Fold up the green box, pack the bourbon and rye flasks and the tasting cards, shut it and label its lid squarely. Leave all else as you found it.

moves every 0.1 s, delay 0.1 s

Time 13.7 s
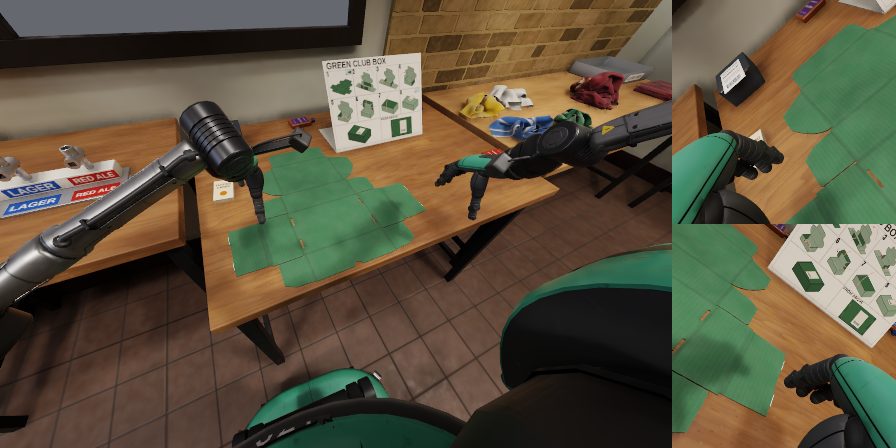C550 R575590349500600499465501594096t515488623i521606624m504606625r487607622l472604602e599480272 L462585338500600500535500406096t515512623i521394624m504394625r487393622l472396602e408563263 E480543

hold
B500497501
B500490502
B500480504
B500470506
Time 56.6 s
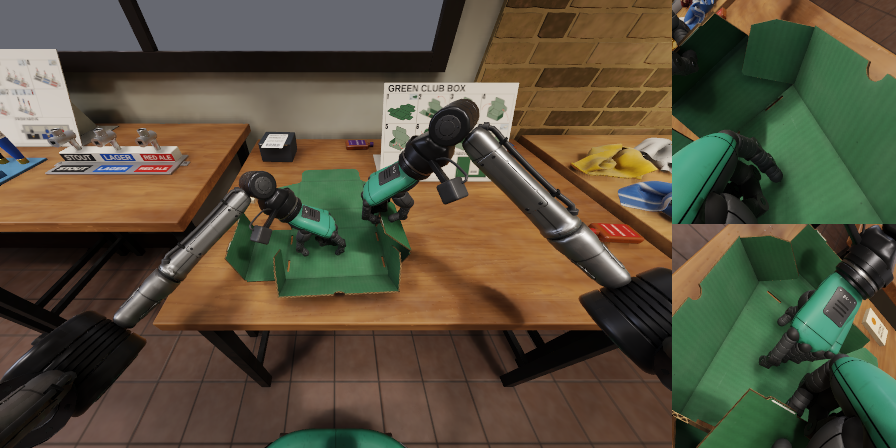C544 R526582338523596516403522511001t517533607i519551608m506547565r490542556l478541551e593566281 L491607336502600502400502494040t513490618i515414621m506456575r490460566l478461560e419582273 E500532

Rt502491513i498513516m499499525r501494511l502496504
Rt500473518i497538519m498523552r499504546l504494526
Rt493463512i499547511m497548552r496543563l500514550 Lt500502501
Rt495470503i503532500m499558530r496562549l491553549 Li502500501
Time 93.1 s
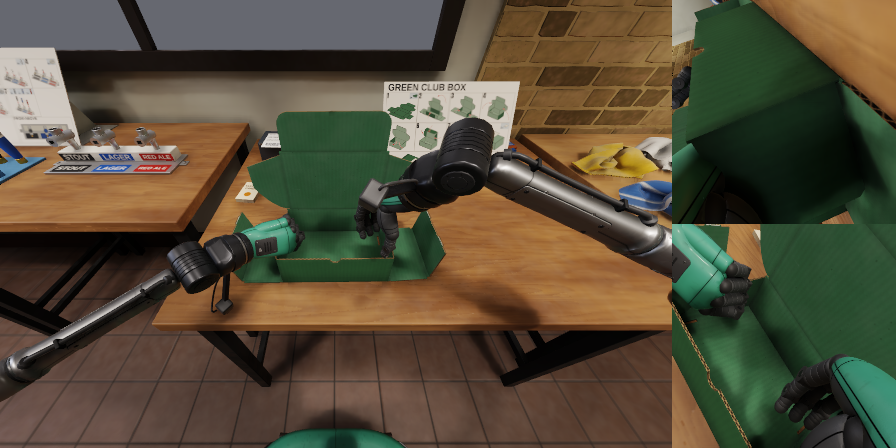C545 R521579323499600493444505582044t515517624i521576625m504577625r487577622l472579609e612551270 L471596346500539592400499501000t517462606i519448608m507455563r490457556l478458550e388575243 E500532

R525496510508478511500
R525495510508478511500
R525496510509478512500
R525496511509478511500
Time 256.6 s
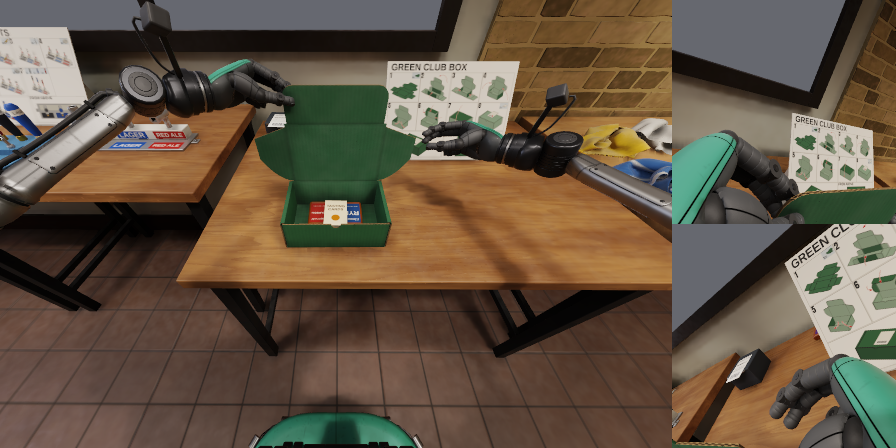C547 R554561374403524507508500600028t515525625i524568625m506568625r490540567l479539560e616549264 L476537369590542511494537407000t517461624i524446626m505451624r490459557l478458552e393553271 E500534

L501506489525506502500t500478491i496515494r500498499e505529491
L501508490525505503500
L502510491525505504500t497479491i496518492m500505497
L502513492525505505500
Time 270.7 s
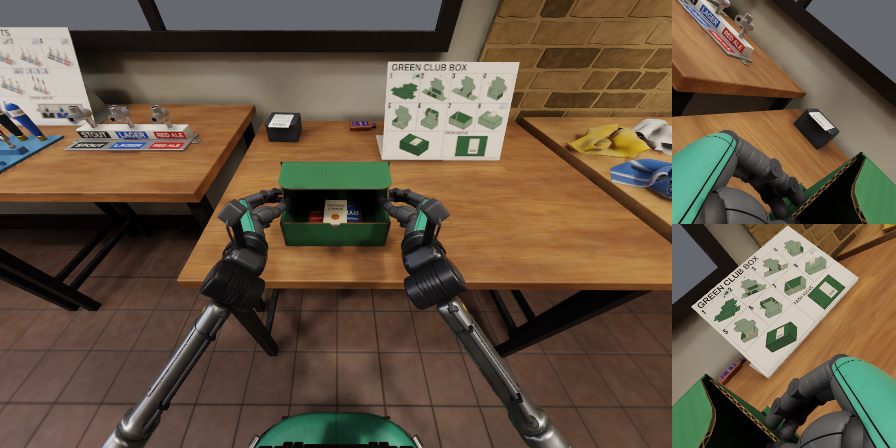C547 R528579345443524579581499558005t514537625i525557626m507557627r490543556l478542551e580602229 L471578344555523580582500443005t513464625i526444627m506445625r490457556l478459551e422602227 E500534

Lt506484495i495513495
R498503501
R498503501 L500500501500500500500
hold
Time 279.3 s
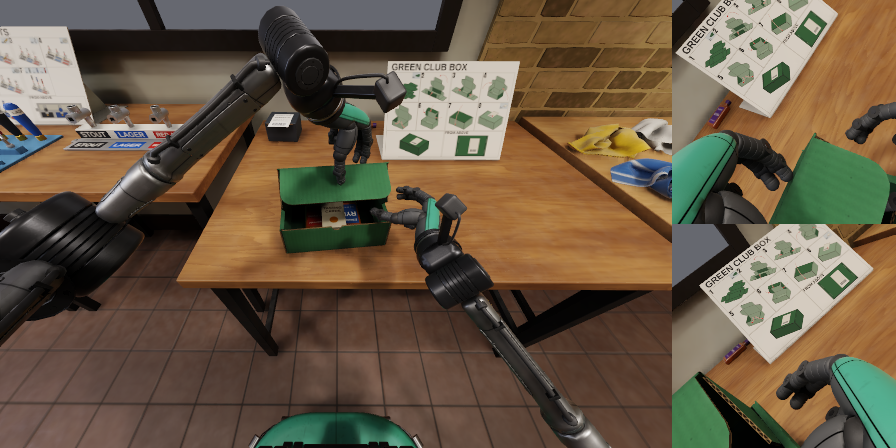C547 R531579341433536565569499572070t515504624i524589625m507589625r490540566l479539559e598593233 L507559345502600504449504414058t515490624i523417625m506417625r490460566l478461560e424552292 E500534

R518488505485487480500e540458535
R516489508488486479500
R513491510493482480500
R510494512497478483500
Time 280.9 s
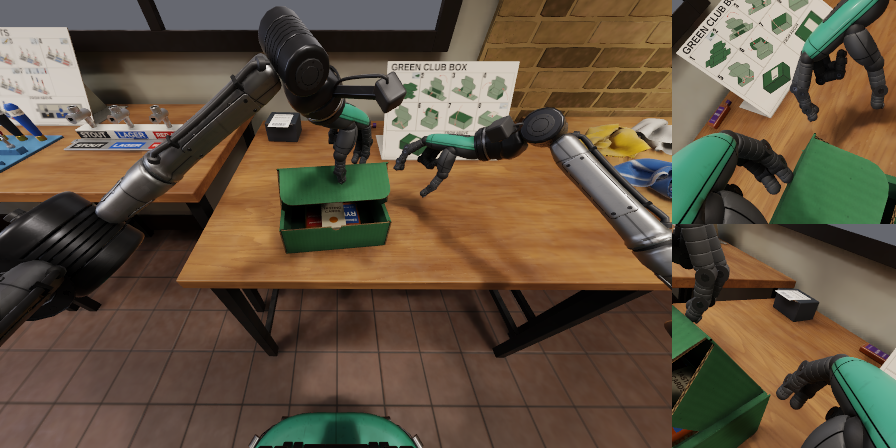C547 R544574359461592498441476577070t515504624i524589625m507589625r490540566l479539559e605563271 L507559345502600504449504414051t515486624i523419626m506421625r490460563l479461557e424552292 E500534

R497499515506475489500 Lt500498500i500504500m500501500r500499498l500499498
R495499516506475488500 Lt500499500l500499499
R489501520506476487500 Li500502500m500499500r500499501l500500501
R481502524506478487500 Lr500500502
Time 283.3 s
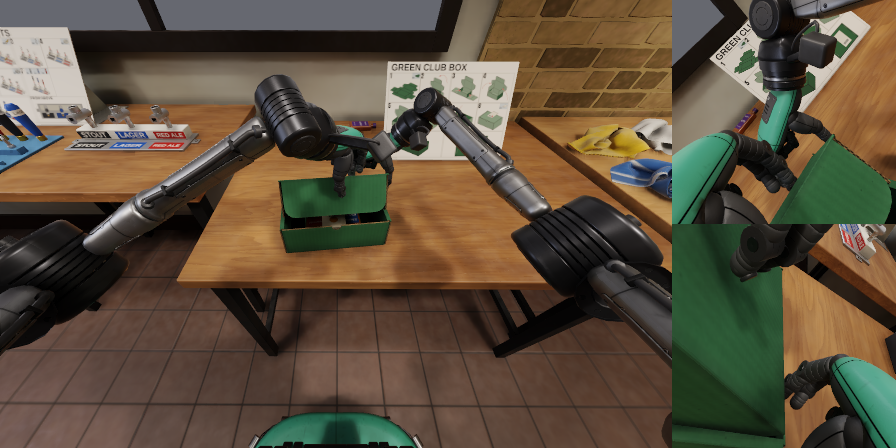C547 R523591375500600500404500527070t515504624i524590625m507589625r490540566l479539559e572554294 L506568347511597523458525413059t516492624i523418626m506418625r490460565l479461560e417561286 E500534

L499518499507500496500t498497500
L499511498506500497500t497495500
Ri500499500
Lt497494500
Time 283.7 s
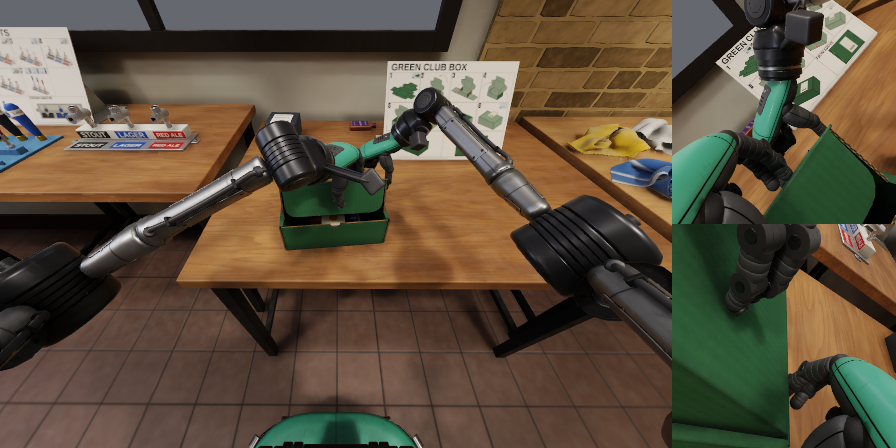C547 R523591375500600500404500527070t515504624i523590625m507589625r490540566l479539559e572554294 L506573347514594530459533415062t517493624i523416626m506417625r490460566l479461560e414564283 E500534

L499502501
L499502501t497494500i500501500
hold
Ri501499500 Li500502499
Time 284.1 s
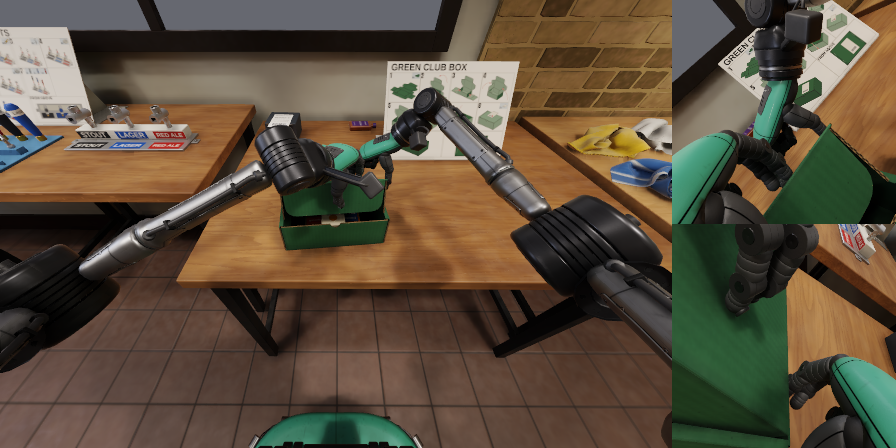C547 R523591375500600500404500527070t515504624i523589625m507589625r490540566l479539559e572554294 L506573347514594530459534415060t516491624i524415626m506417625r490460566l479461560e414565283 E500534

Lt497495499
hold
Li501503500
L499503500502500499500t498495500
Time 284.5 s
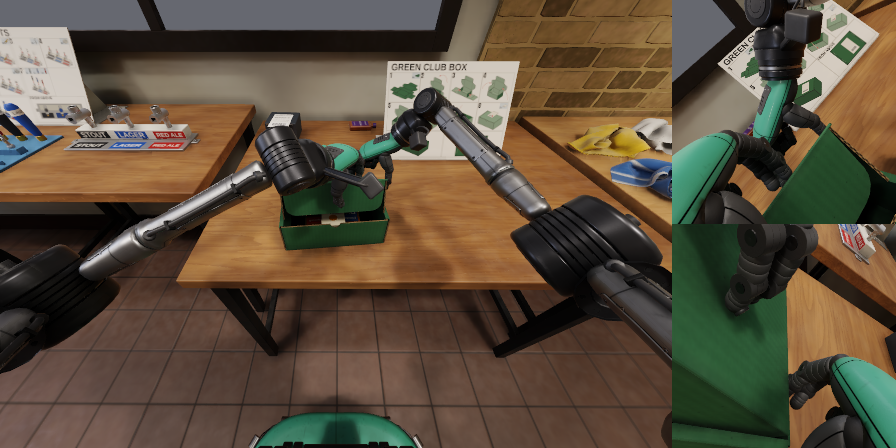C547 R523591375500600500404500527070t515504624i523589625m507589625r490540566l479539559e572554294 L506573347514594530459533415059t515490624i524416625m506417625r490460566l479461560e414565282 E500534

L498509496507501496500
L497513491509501496500
L497511489503499499500i499504501
L498506488496498502500
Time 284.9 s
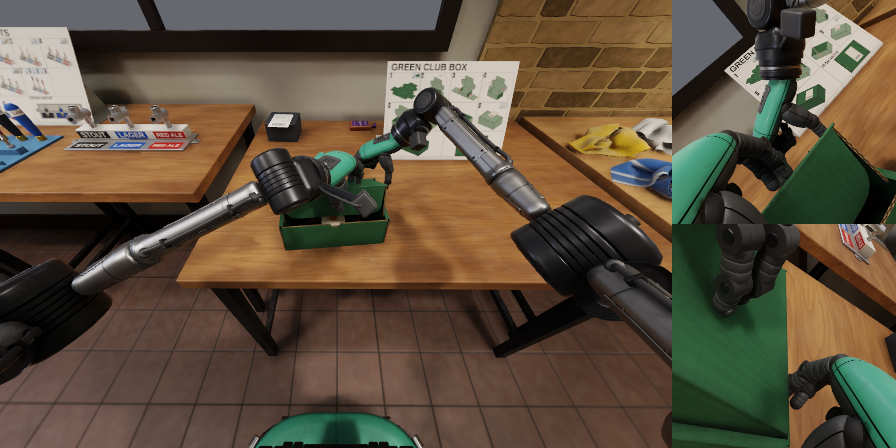C547 R523591375500600500404500527070t515504624i524589625m507589625r490540566l479539559e572554294 L506576345518591537460541418057t515488624i525415625m506417625r490460566l479461560e410568278 E500534

L499504488490497505500
Ri500501500 L500505489486496506500t498497500i499509500
L501510493485496507500t498498500
L501515495486496506500t500501501i500508500e514495510
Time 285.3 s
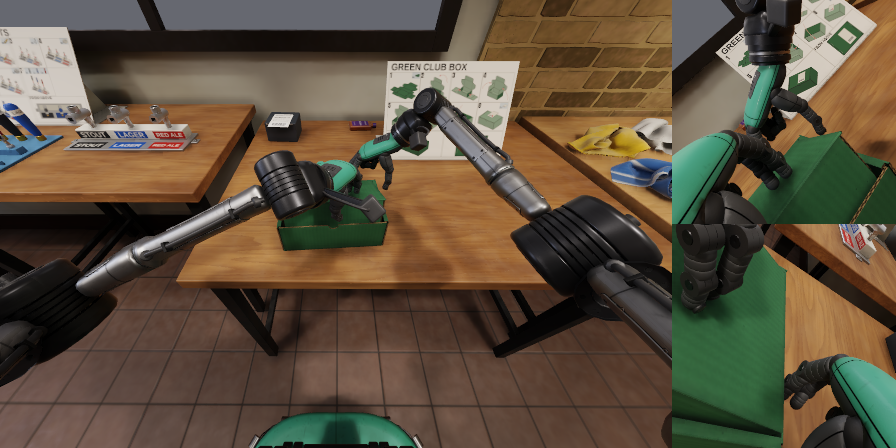C547 R523591375500600500404500527070t515504624i524589625m507589625r490540566l479539559e572554294 L505579340511596524463526411056t513486624i524415626m506416625r490460566l479461560e415567281 E500534

L501515497490497505500t502503500e509497507
L501512498494498503500t502503500
L500510499
L500508500
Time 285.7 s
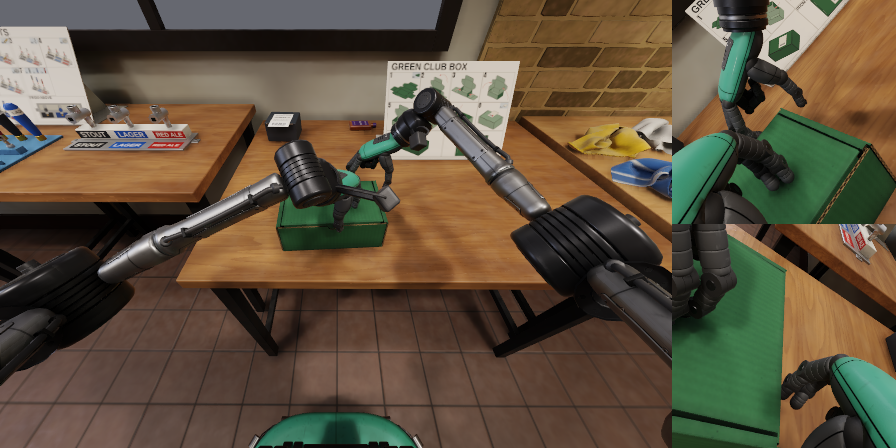C547 R523591375500600500404500527070t515504624i524589625m507589625r490540566l479539559e572554294 L505585338504599512466513407056t515489624i524419626m506417625r490460566l479461560e417567283 E500534

L500505500i499502499
hold
Li499501500
Li499500500m500500501
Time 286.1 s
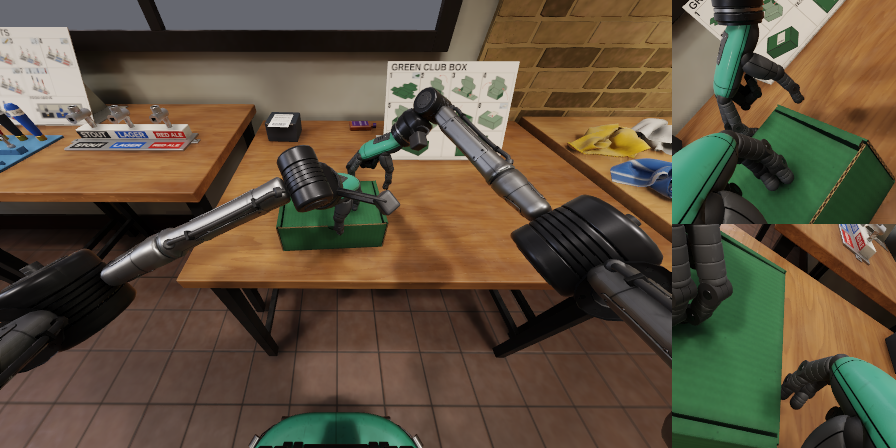C547 R523591375500600500404500527070t515504624i524589625m507589625r490540566l479539559e572554294 L505586338504599512466513407056t515489624i523420625m506417625r490460566l479461560e417567283 E500534

R500493501t500505500i500496500m500496500e502494501 L499498498500500500500t500496500i500505500m500503501
R503475502500502500500t500506500i500495500m500495500e504486503 L498481495504500499500t500490500i500510500m500509500
R506458503499504501500i500495500m500495500 L494466496508500497500t500488500i501510500m500512500
R507457499495506504500t500505500i500495500m500495500 L483464507511498496500t500490500i500504500m500510500
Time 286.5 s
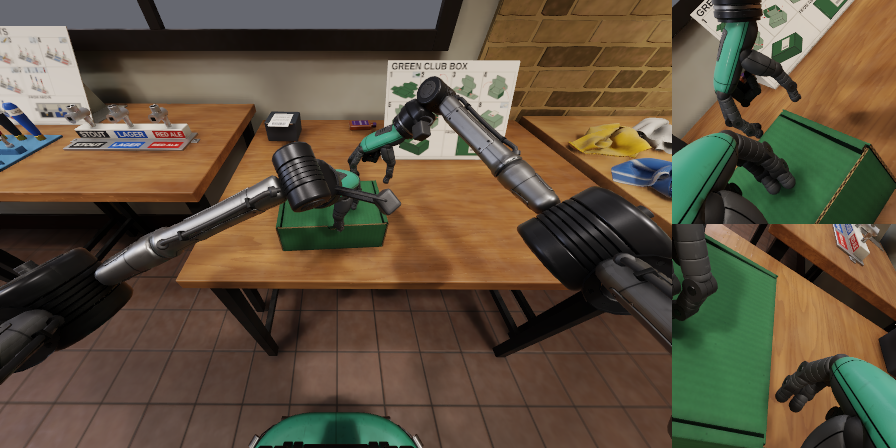C547 R524581376499600500404499529060t515509624i524585625m507584625r490540566l479539559e573549294 L504579337506598518466519408039t515481624i523429625m506425625r490460566l479461560e415566282 E500534

R508467495491507508500t500505500i500495500m500495500 L472474522512496496500t500497500i500502500m500505500
R508479493489507510500i500495500m500495500 L464488536512494497500t500501500i500500501m500501500
R509487493488507511500t500504500i500495500m500495500 L460498544512493498500t500496499i500503500m500502499l500500499
R509491492488506512500t500504500i500495500m500496500 L459502547512493498500t500500499i501500500m501500500l500500499e479499486
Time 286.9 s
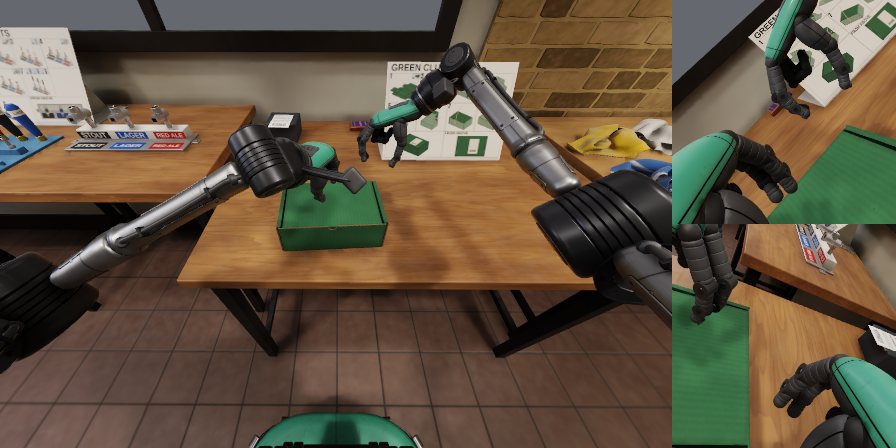C547 R527571373485598486409492540049t515514624i524579625m507578625r490540566l479539559e575546295 L490572351508593536474537411032t515477624i524430626m506430625r490460566l479461560e406565278 E500534

R508492491488506512500t500504500i500495500m500496500 L459502547512493497500t500495499i500502499m500503499e483498487
R508494490488506511500t500504500i500495500m500496500 L459502546512493497500t500500501i500499500m500500501l500500501e488501489
R507494491490505510500t500504500i500495500m500496500 L458502546512493497500t500500501e492503492
R504497495494503506500t500504500i500495500m500496500 L459503546512492498500e497504495
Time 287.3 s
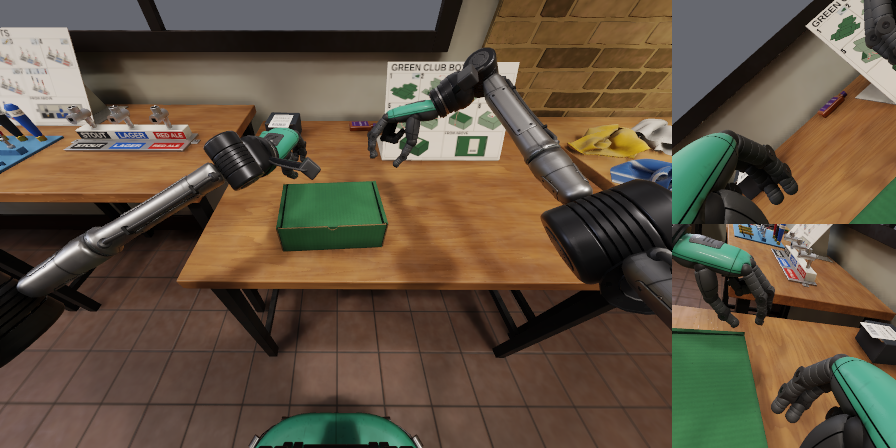C547 R530567369468590472414485550038t515519624i524572625m507573625r490540566l479539559e578549293 L472572372507585552485552416030t515475624i524431625m506431626r490460566l479461560e400564273 E500534

Rt500504500i500495500m500496500 L459502547512492498500
Rt500504500i500495500m500496500 L459502547512493497500
Rt500504500i500495500m500496500 L464503541510494497500
Rt500504500i500495500m500496500 L480502523506496499500
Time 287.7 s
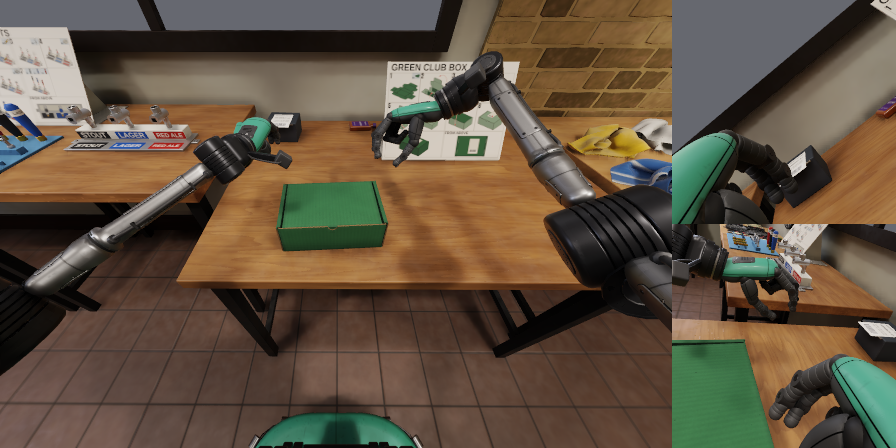C547 R530567368466589471415484551028t515524624i524566625m507568625r490540566l479539559e579549293 L454573392504576565495565424030t515475625i524430625m506430626r490459566l478461560e402566273 E500534

Rt500504500i500495500m500496500
Rt500504500i500495500m500496500
Rt500504500i500494500m500496500
Rt500505500i500494500m500496500
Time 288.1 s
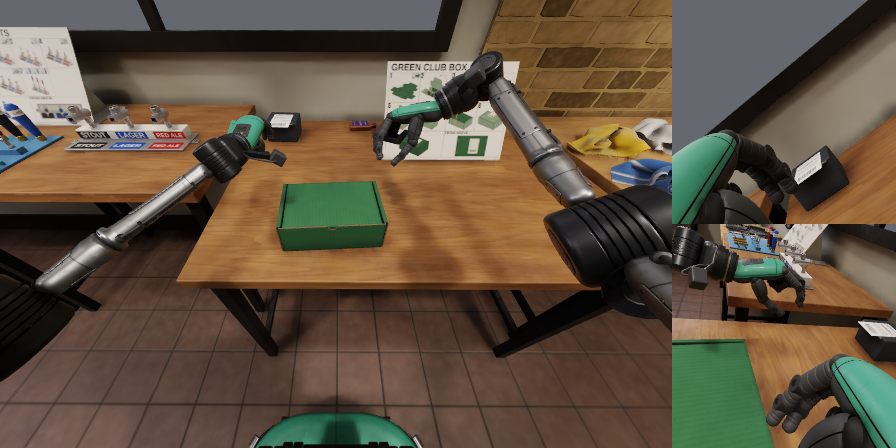C547 R530567368466589471415484550017t515529624i524559626m507563625r490540566l479539559e579549293 L453573393503574567496567426030t515475625i524430625m506430626r490459566l478461560e403567273 E500534

Rt500505500i500494500m500496500
Rt500505500i500494500m500496500 L501500501
Rt500505500i499495499m500496500
Rt500505500i499497499m500496500 L501499500
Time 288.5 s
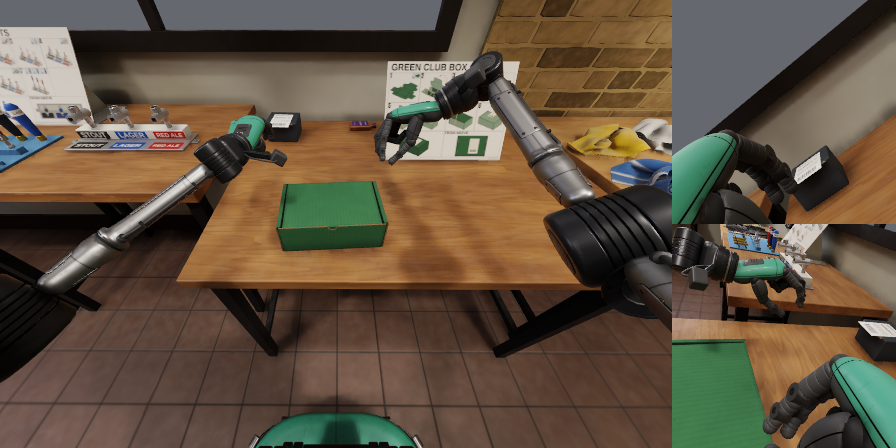C547 R530567368466589471415484550005t515535624i524552626m507558625r490540566l479539559e579549293 L453573394503574567496567426030t515475625i524430625m506430626r490459566l478461560e403567273 E500534

Rt500505500m500495500
Rt500505500m500495500
Rt500505500m500495500
Rt500503499i500499500m500499500 B502500500
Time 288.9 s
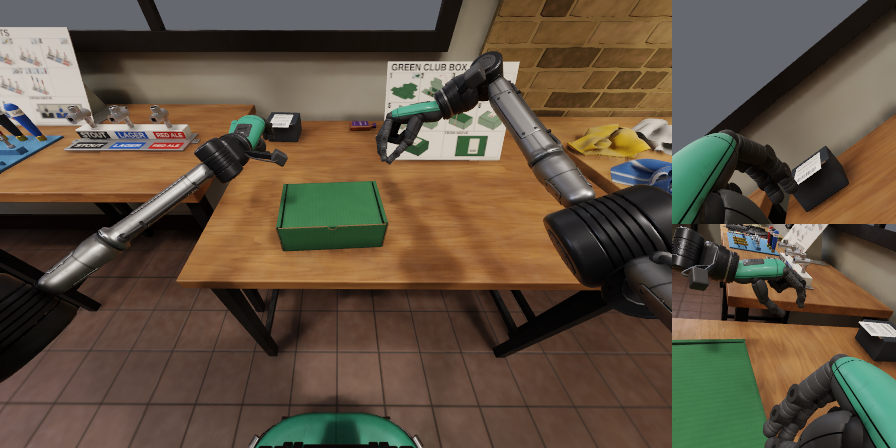C547 R530567368466589471415484550000t515540625i523551625m507552625r490540566l479539559e579549293 L453573394503574567496567426030t515475625i524430625m506430626r490459566l478461560e403567274 E500534

Rt500507497i499496499m499497498r500500498l500500499 B506501500
Rt501511496i499494498m499495497r500500497l500500497 B511502500
Rt500507498i499496499m500497499r500500497l501500497 B516502500
Rt500503499i500498499m500499500r500500497 B521503500
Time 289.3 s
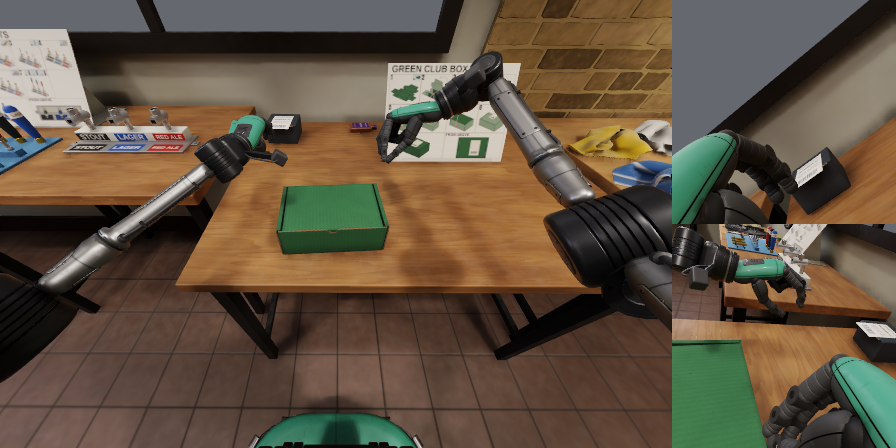C547 R530567368466589471415484550000t515542624i524550625m506550624r490540564l479539557e579549294 L453573394503574567496567426030t515475625i524430625m506430626r490459566l478461560e403567274 E500534

Ri499498499r500500497l500501498 B526503501
Rr500501498 B529504501
B532504500
Rr500501499 B534505500
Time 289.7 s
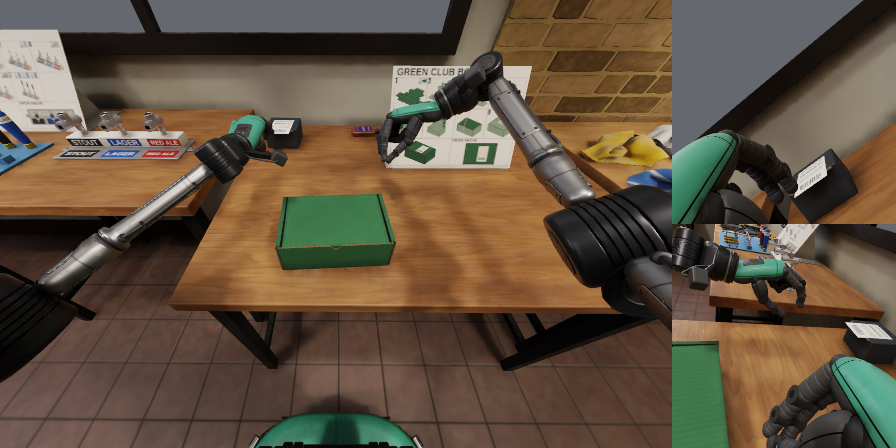C547 R530567368466589471415484551000t515541624i524550625m506551625r490540561l479540555e579549292 L453573394503574567496567426030t515475625i524430625m506430626r490459566l478461560e403567272 E500534

R500500500 L500500500 B535505501
B535505501
B534505500
B533504500
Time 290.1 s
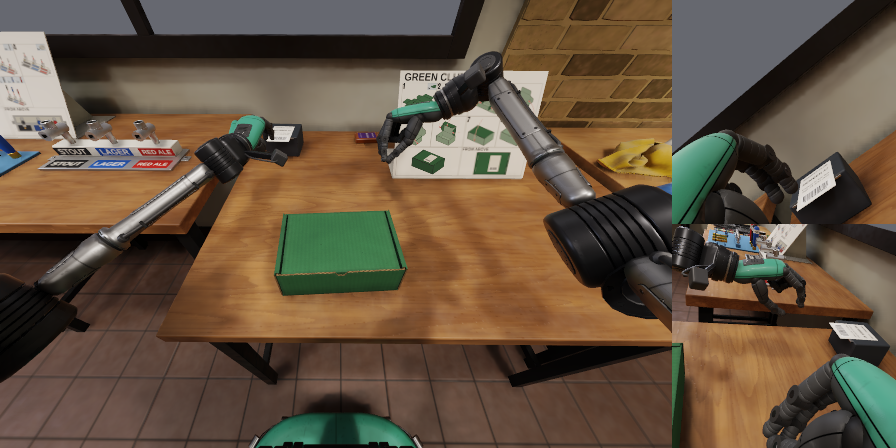C547 R530568368466589471415484550000t515541624i523550625m506551625r490541560l479540555e579549291 L453573394503574567496567426030t515475625i524430625m506430626r490459566l478461560e404567272 E500534

B531504501
B528504501
B523504500
B519503500
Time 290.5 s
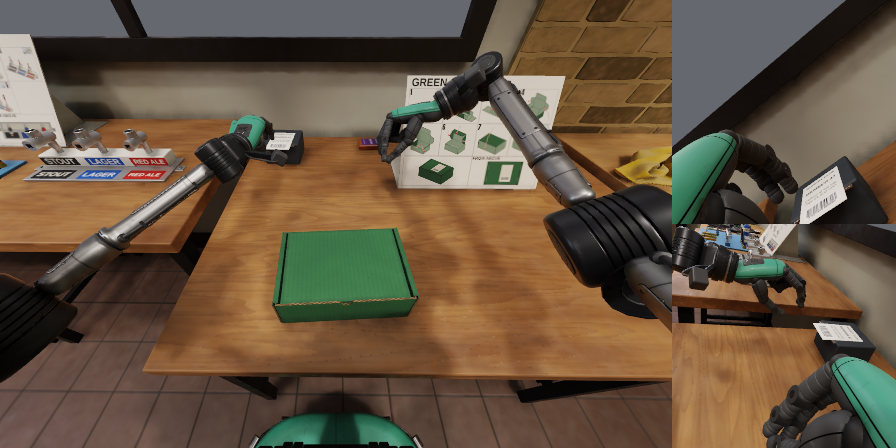C547 R530568368466589470415484551000t515541624i523550625m506551625r490541560l479540555e579549291 L453574393503575567496567426030t515475625i524430625m506430626r490459566l478461560e403567272 E500534

B515502500
B510501500
hold
hold
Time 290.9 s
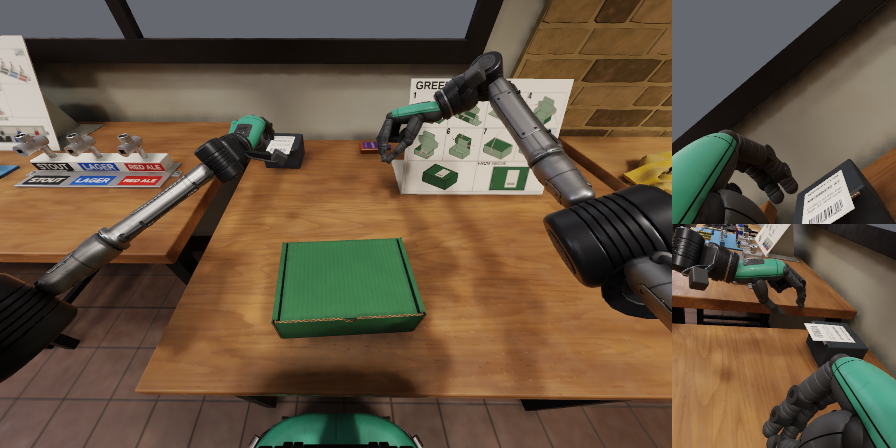C547 R530568368466589470415484551000t515541624i523550625m506551625r490541560l479540555e579549293 L453574393503575567496567426030t515475625i524430625m506430626r490459566l478461560e403567273 E500534

hold
hold
hold
hold
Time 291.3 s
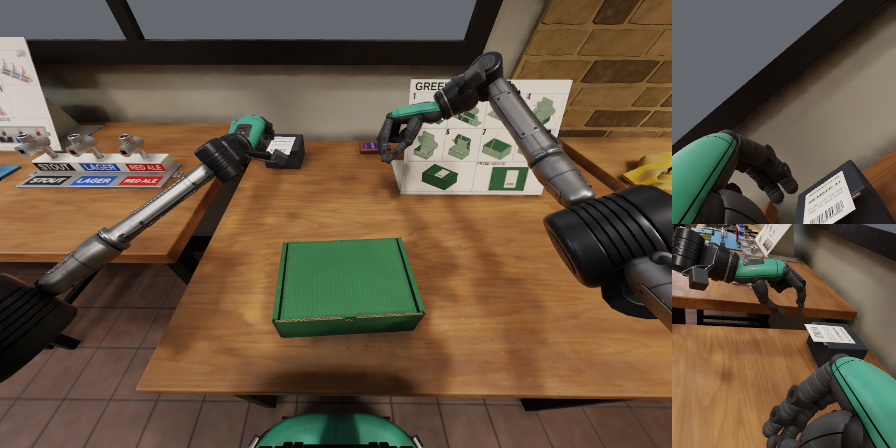C547 R530568368466589471415484550000t515541624i523550625m506551625r490541560l479540555e579549293 L453573394503574567496567426030t515475625i524430625m506430626r490459566l478461560e403567274 E500534

hold
hold
L500512507508500499500
L500525515516500499500
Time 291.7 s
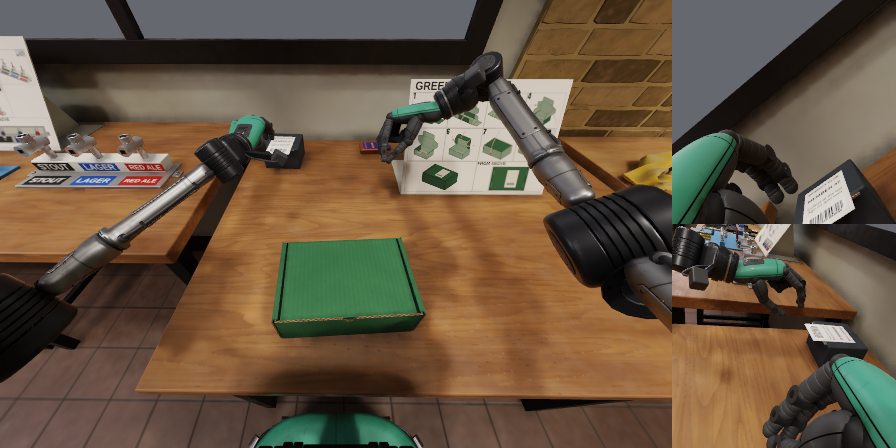C547 R530567368466589471415484550000t515541624i523550625m506551625r490541560l479540555e579549293 L453575395503571570497570429030t515475625i524430625m506430626r490459566l478461560e405569273 E500534

L501529516517500499500
L502523515516500499500e542540490
L501520513513500499500e551538491
L500518511508500500500e546526495
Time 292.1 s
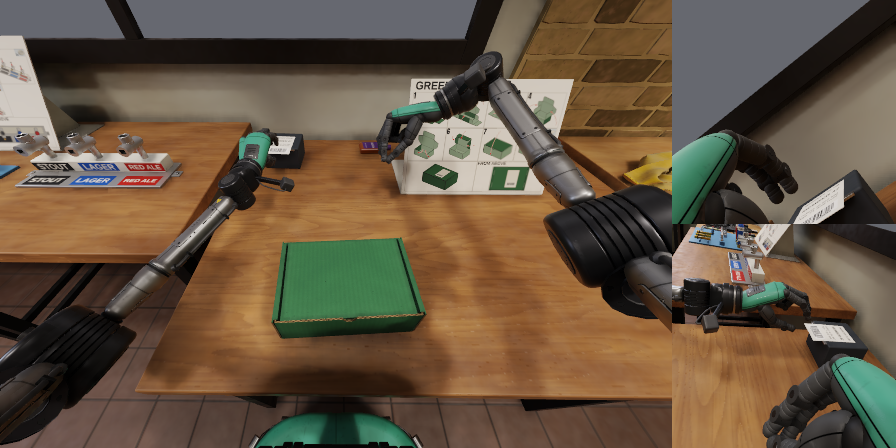C547 R530568368466589471415484551000t515541624i523550625m506551625r490541560l479540555e579549293 L453583401504555583498583445030t515475625i524430625m506430626r490459566l478461560e416582270 E500534

L499511512506499500500e536512501
L500506512505499500500e532505505
L502506514503500500500e520496511
L503505518502500500500e502483519
